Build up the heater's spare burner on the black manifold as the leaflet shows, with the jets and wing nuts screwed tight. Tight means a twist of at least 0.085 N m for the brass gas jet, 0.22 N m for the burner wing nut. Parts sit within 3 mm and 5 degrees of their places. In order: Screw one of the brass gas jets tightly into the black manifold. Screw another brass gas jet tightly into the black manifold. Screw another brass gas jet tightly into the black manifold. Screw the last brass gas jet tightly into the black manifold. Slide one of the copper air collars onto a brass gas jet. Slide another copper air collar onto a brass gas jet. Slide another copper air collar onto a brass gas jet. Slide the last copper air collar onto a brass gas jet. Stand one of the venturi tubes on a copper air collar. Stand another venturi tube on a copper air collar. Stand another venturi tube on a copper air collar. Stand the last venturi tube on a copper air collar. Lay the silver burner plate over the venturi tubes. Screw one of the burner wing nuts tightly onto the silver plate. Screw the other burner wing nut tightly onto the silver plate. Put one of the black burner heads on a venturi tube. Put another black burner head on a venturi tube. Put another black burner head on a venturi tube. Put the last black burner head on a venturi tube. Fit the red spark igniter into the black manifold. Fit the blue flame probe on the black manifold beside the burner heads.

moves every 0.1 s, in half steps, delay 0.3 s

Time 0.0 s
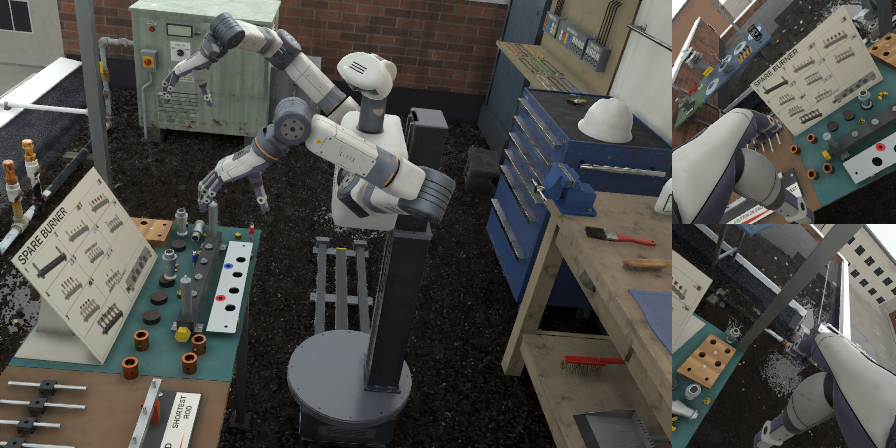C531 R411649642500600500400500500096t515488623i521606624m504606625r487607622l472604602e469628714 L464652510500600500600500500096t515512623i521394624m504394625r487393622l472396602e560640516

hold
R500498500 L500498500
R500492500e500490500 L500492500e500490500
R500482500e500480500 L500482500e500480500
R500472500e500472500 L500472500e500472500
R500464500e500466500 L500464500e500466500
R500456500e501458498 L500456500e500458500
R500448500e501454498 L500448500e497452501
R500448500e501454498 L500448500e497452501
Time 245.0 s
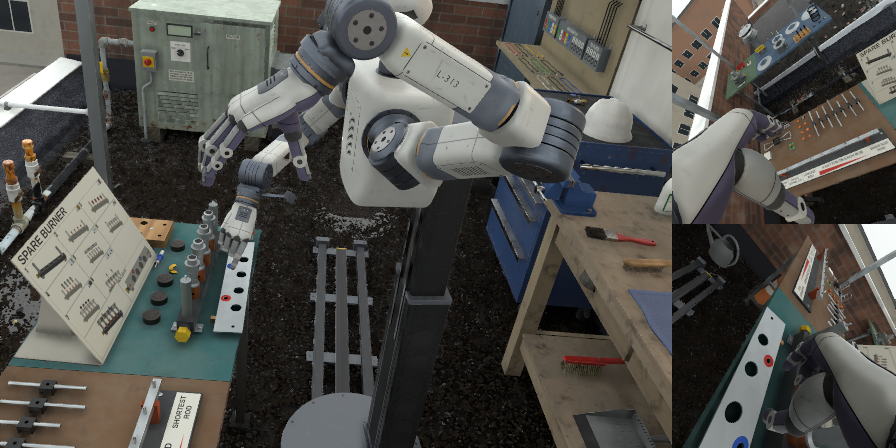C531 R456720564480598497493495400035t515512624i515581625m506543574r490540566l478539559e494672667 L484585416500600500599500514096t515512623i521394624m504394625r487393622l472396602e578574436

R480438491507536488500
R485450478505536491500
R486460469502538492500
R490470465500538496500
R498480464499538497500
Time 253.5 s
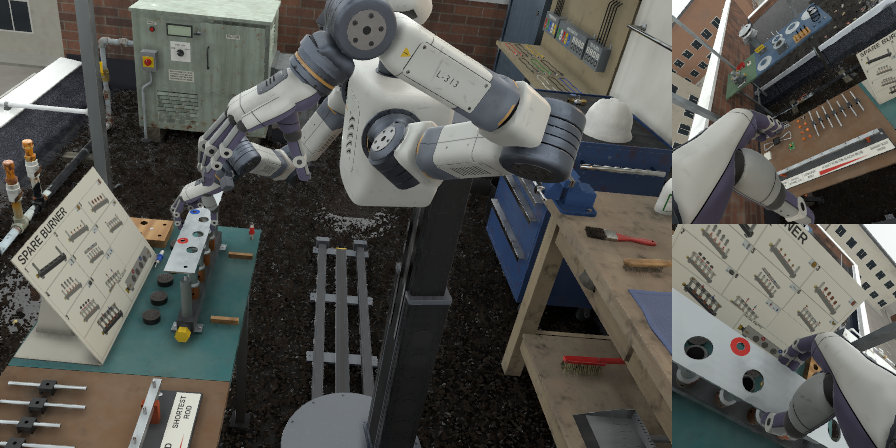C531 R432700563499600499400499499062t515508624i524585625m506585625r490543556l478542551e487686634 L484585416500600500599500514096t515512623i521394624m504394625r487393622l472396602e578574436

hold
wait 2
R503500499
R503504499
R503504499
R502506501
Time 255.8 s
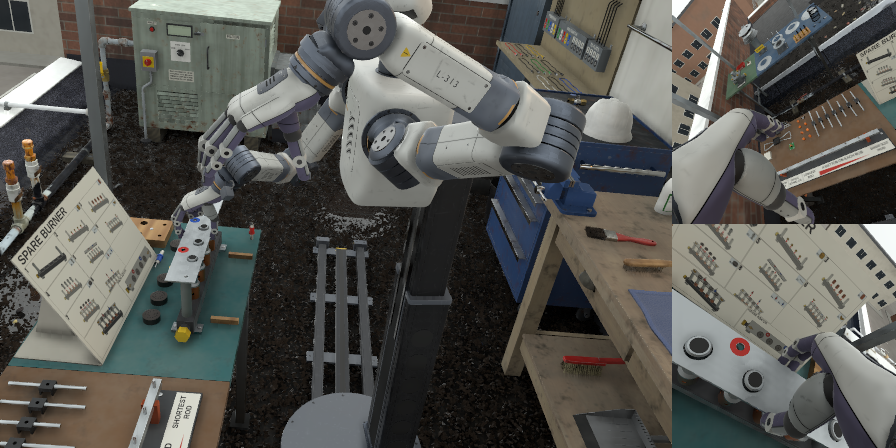C531 R433706563499600499400499499062t515507624i524585626m506585625r490543556l478542551e490688635 L484585416500600500599500514096t515512623i521394624m504394625r487393622l472396602e578574436

hold
hold
hold
R500500500t501517499i499492500m500492499
Rt499500500i500499500m500499500
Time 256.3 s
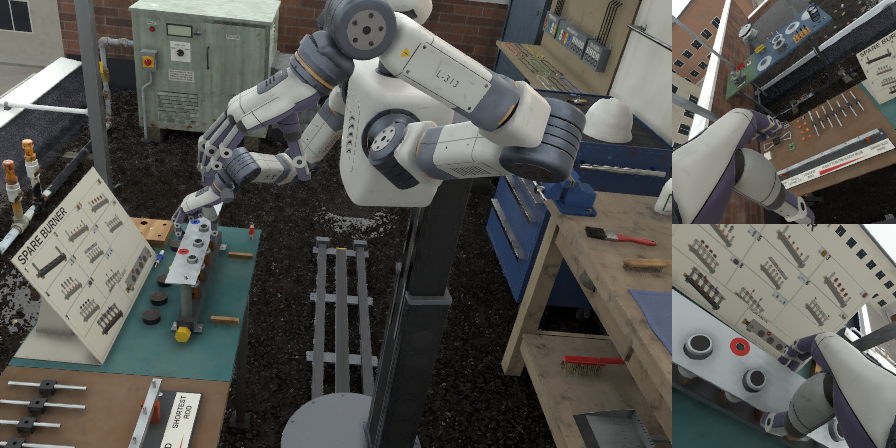C531 R433707562499600499400499499063t516507624i524585626m506585626r490543556l478542551e490688635 L484585416500600500599500514096t515512623i521394624m504394625r487393622l472396602e578574436

Rt500498500i500502500m500502500
Rt500496500i500504500m500504500
Rt500492500i500510500m500510500r500499502l500499501
Ri500508500m500508500r500496504l500500503
Rt500497500i500504500r500499505l500499504
Rm500501500r500499503l501498506
Rr499501504
Rt500501500r499500504l500500502
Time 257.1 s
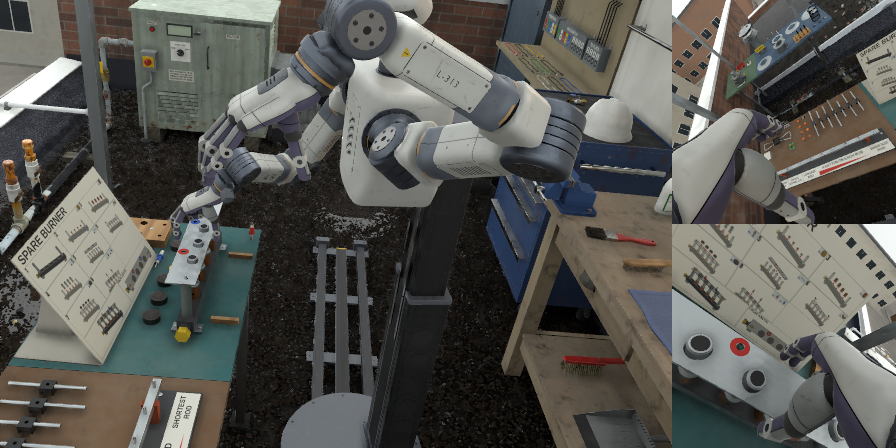C531 R433707562499600499400499499082t515498624i524594626m506594626r490541559l478541553e490688635 L484585416500600500599500514096t515512623i521394624m504394625r487393622l472396602e578574436

R500488500l500500502
R500468500r500500502
R500454500
R500452500r500499501
R500466500
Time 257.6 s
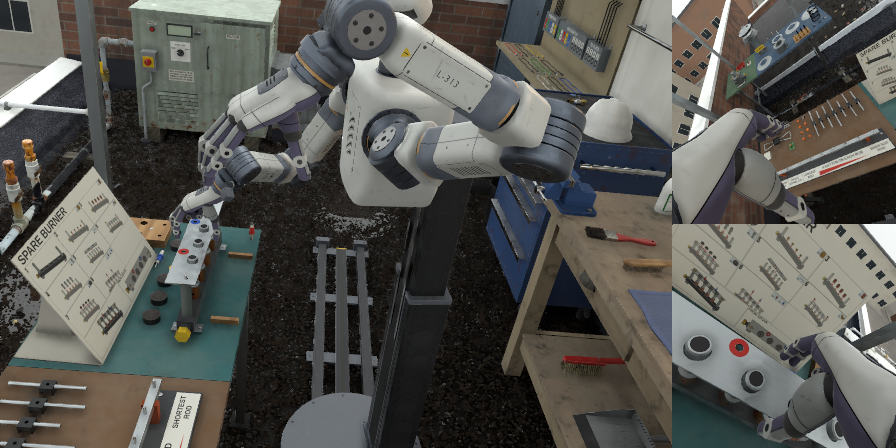C531 R433706562499600499400499499080t515499624i524594626m506595626r490541564l478540559e490688635 L484585416500600500599500514096t515512623i521394624m504394625r487393622l472396602e578574436

R500484500r500499501
hold
hold
hold
Ri499501500m500499500
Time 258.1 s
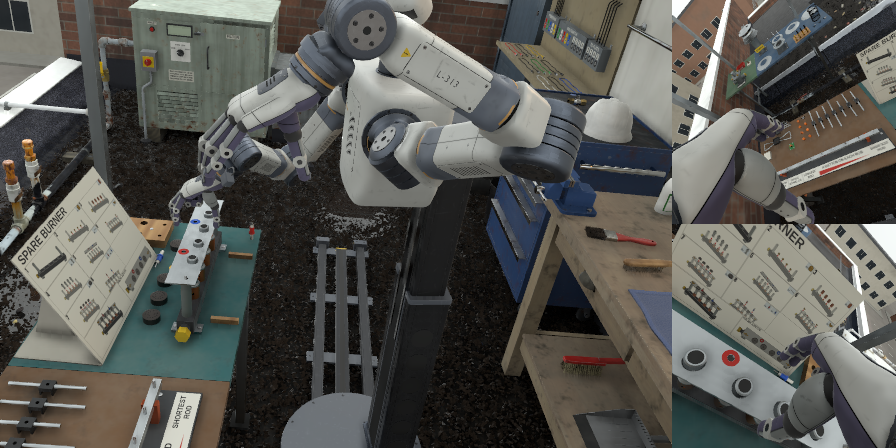C531 R433697562499600499400499499080t515499625i524594626m506595626r490540566l478539559e487686632 L484585416500600500599500514096t515512623i521394624m504394625r487393622l472396602e578574436

Rt500497500i498504500m499484496
Rt500493499i495507499m499461481
Rt500491499i494509498m500455463
Rt500492499i494507498m501470458
Rt500495499i496504499m501487473
hold
Rm500499494
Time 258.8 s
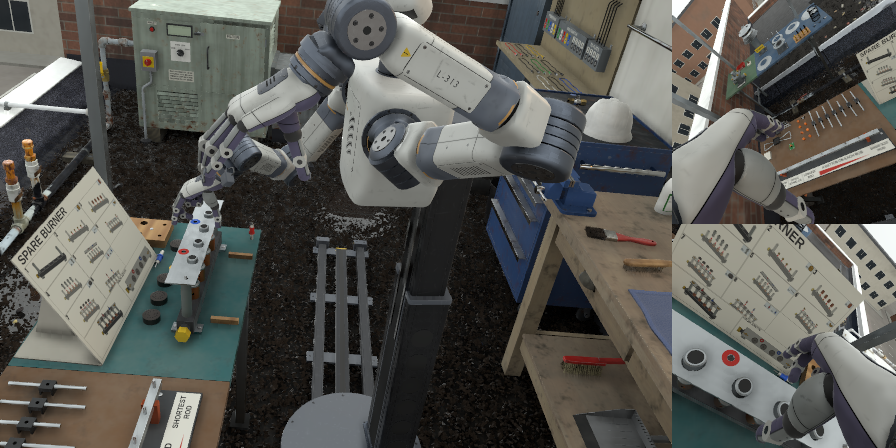C531 R433697562499600499400499499071t515493624i519602625m505556606r490540566l478539559e486686632 L484585416500600500599500514096t515512623i521394624m504394625r487393622l472396602e578574436

hold
R499498513t500516502i500488502e498496515
R501496538t500517502e504492537
R502494565t500514501i500487501e517490563
R504494590t500510500i500489500e530484584
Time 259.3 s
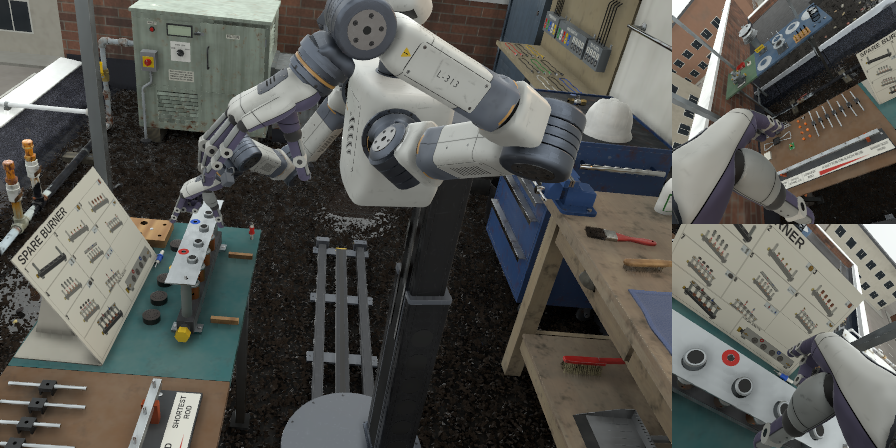C531 R433697562499600499400499499072t515488623i515606624m506544575r490540566l478539559e487686632 L484585416500600500599500514096t515512623i521394624m504394625r487393622l472396602e578574436

R503494603t500510500i500490500
R502496609502498501500t500511500i500490500
R502502609502496501500t500509500i500489500
R501510607500496500500t500499500i500497500
R502522605500496500500t500506499i500492499m500500498r500500499
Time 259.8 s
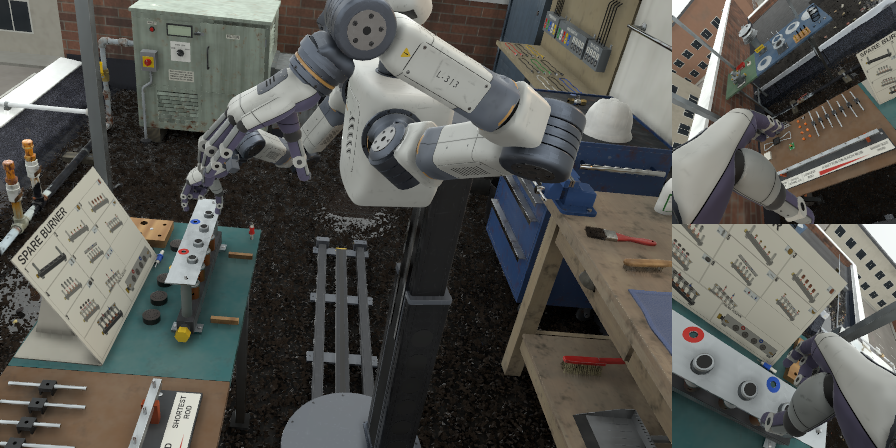C531 R433696580499600499400499499040t515510625i515585626m506544575r490540566l478539559e492683649 L484585416500600500599500514096t515512623i521394624m504394625r487393622l472396602e578574436

R504532601500494500500t500502499i500496499m500500499r500501500
R505548595498494499500t500504500i500496500e565428583
R505566584498494499500t500507499i500493499e556432567
R505582563497492501500t501518496i502482496m500500498r500500497l501500498e549458540
R503594539499492502500t500504499i500496499m500500501r500499500l501500500e537492512
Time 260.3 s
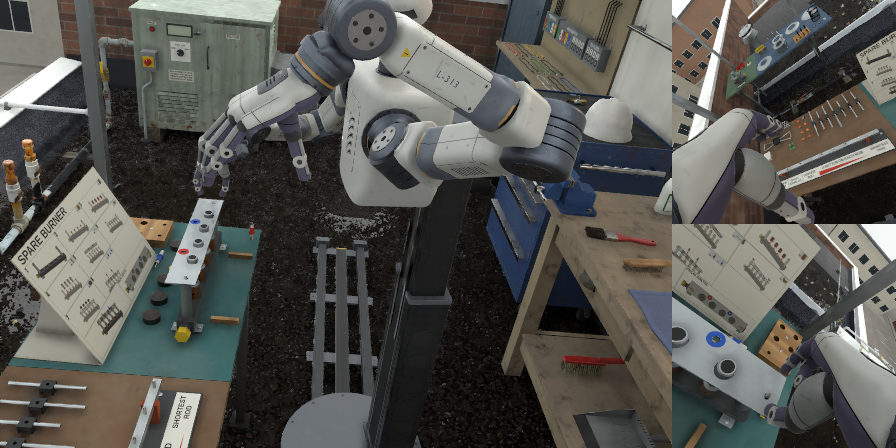C531 R434700608498600500400498495025t515519624i515574625m506544573r490540565l478539559e508669676 L484585416500600500599500514096t515512623i521394624m504394625r487393622l472396602e578574436

R501602514500492500500t499494501i499507501e523522488
R498602492501492498500r500500502
R498592480503492499500i499506501
R498570476503492499500
R498542480
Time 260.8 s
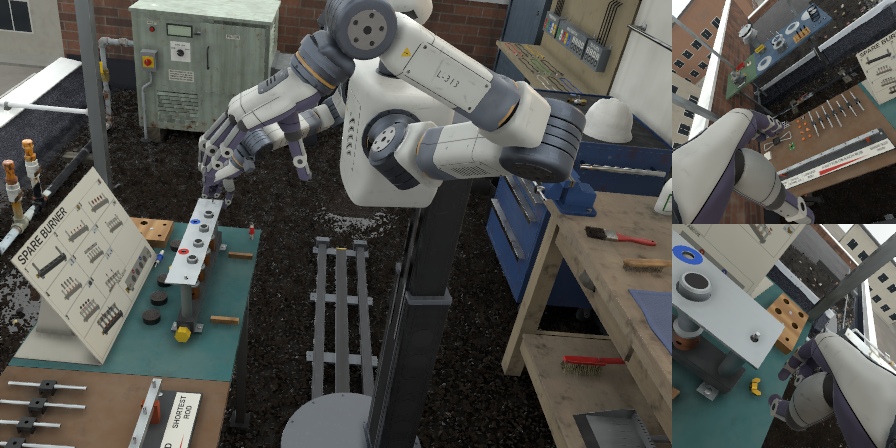C531 R435722623499600498401499488014t515526623i516567624m506544574r490540565l479539559e519662684 L484585417500600500599500514096t515512623i521394624m504394625r487393622l472396602e578574436

hold
R501504498
hold
hold
hold
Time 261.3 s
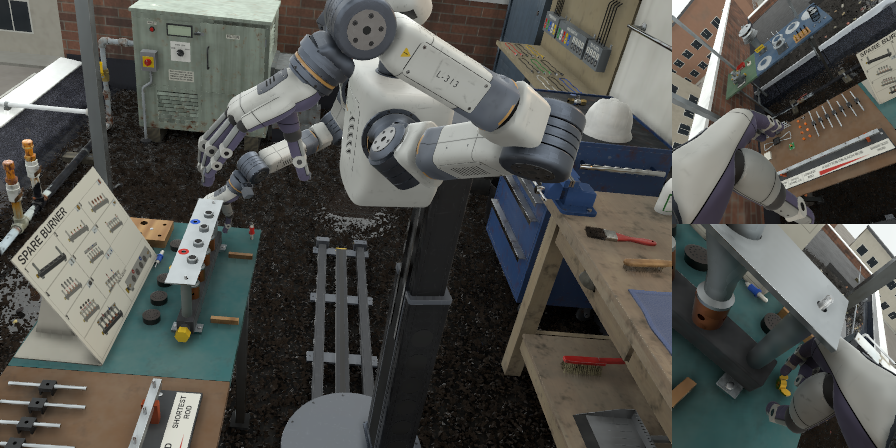C531 R434738618500600499401500483023t514520624i515573625m506544574r490540566l479539559e519671677 L484585416500600500599500514096t515512623i521394624m504394625r487393622l472396602e578574436

R503508502500496500500
R506514501500492500500
R506516501
R502512501
R500506504
R498502511
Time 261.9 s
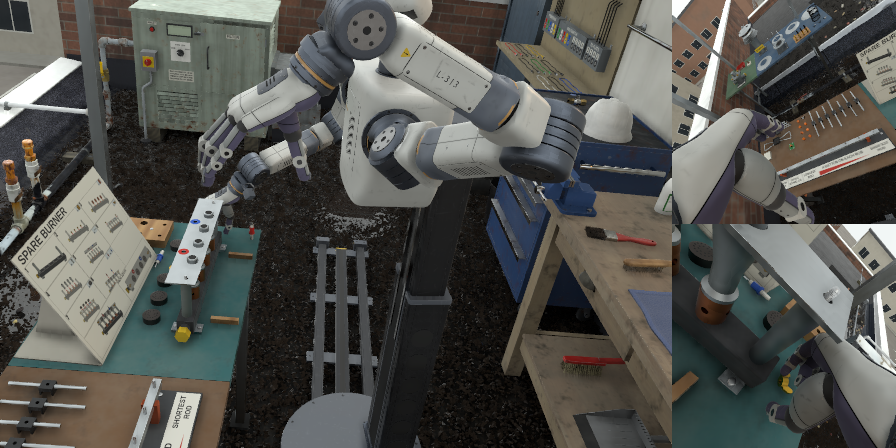C531 R435739618500600500402500480023t514520624i515573625m506544574r490540566l479539559e520670677 L484585416500600500599500514096t515512623i521394624m504394625r487393622l472396602e578574436

R498502515
R498502515
R500502516
R500502516
R498500515
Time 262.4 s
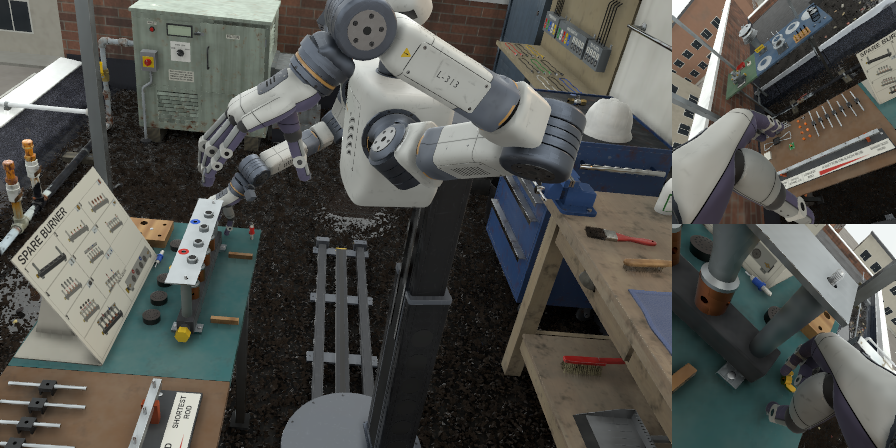C531 R435741620500600499402500480023t514520624i515573625m506544574r490540566l479539559e520670678 L484585416500600500599500514096t515512623i521394624m504394625r487393622l472396602e578574436

R495500513i500501501
R494500515
R495500513
R499496506i499499500
R502488497
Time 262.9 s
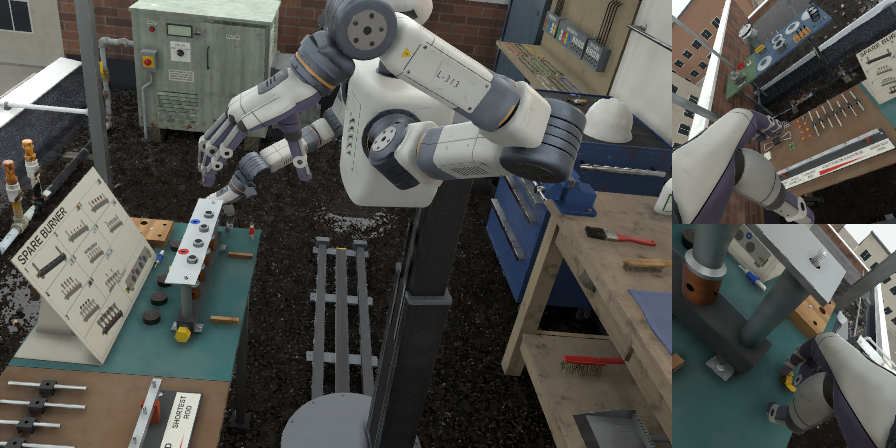C531 R435741624500600499402500480023t514520624i515573625m506544574r490540566l479539559e520667680 L484585416500600500599500514096t515512623i521394624m504394625r487393622l472396602e578574436

R501474494
R500462496
R500472500i500499499
hold
hold
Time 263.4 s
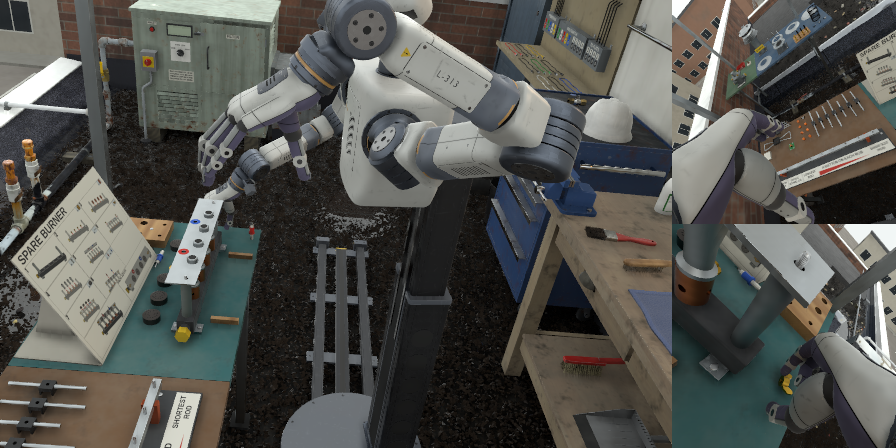C531 R434738625500600499402500480023t515520624i515573626m506544574r490540566l479539559e520666681 L484585416500600500599500514096t515512623i521394624m504394625r487393622l472396602e578574436

hold
hold
hold
hold
hold
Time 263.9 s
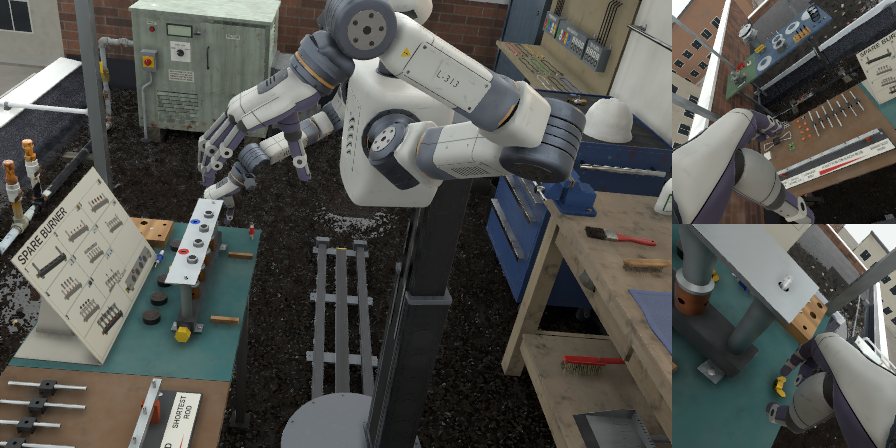C531 R434735625500600500402500480023t515520624i515572625m506544574r490540566l479539559e519664683 L484585416500600500599500514096t515512623i521394624m504394625r487393622l472396602e578574436

hold
hold
hold
R499498502500492500500
R499498502500482500500
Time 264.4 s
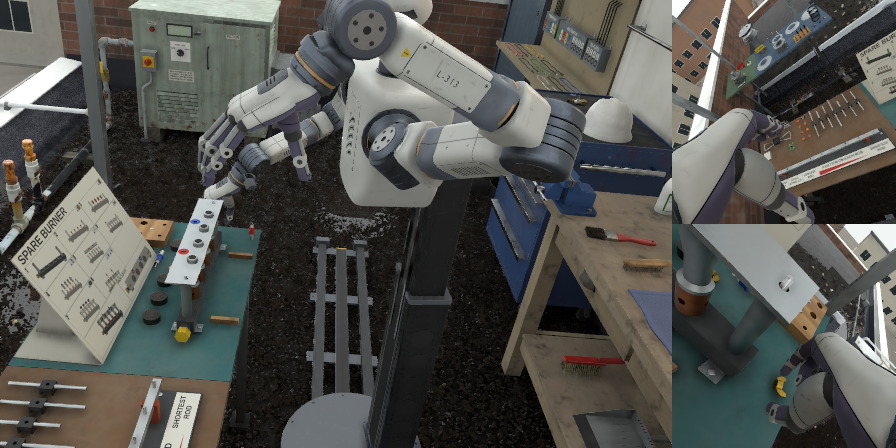C531 R434735625500600499402500480023t515520624i515572625m506544574r490540566l479539559e519664682 L484585416500600500599500514096t515512623i521394624m504394625r487393622l472396602e578574436

R495498504500472500500
R495498504500464500500
R494498506500460500500
R494498506500460500500
R494498506500462500500
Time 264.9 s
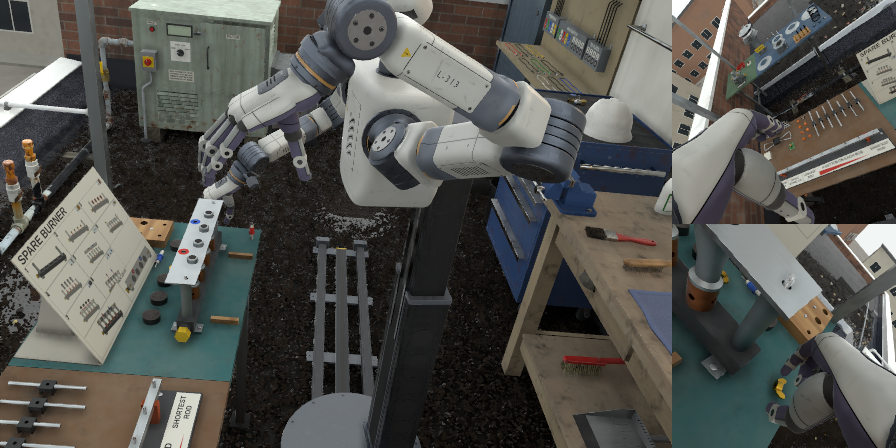C531 R434734625500600499405500468023t515520624i515572625m506544574r490540566l479539559e517660685 L484585416500600500599500514096t515512623i521394624m504394625r487393622l472396602e578574436

R496498507500462500500
R496500507500462500500
R497500505500460500500
R497500505500460500500
R498500503500460500500
